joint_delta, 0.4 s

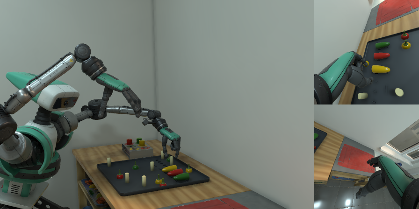R joints 22 119 34 91 115 -89 17, 459 -382 391, 0 0 -100, 100 0 0, 96, tips 15 -12 123, 21 106 124, 4 106 125, -13 107 122, -28 104 102. L joints 128 53 -113 84 114 -47 -13, 658 217 83, 1 -7 -100, -79 61 -5, 27, tips 15 -18 125, 15 -76 126, 7 -43 74, -10 -40 66, -21 -39 59. Torso joints 128. Base. Camera 551 -1578 579, 3 99 -13, 100 -3 -3

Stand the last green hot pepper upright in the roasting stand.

R500500500499500500500500 L411338590322585420291500t501500500i500500500m500500500r500500499l500500500 B500500500
